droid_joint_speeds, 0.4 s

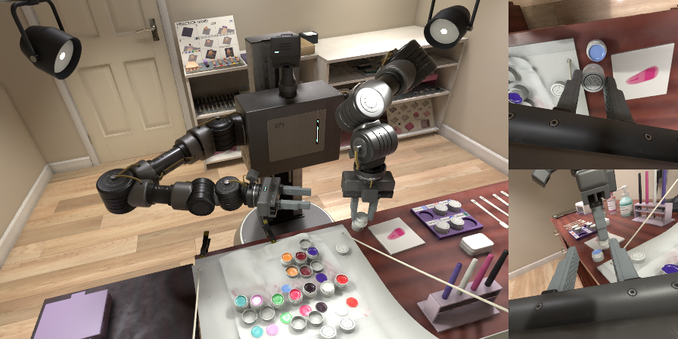R joints 87 63 -96 141 7 -14 -97, 458 -105 96, 45 89 0, 89 -45 -2, 41. L joints 130 -4 -117 78 -70 45 -32, 534 16 67, 0 0 -100, 38 93 0, 30. Torso joints 396. Base. Camera 1029 -355 623, -81 17 -57, 26 96 -8

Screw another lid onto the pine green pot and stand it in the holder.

[-0.14, -0.38, -0.01, -0.18, 0.11, -0.18, -0.16, 0.62, 0.11, 0.01, 0.03, 0.08, 0.01, 0.07, 2.06, 0.99, 0.003, 0.000, 0.000, 0.000]
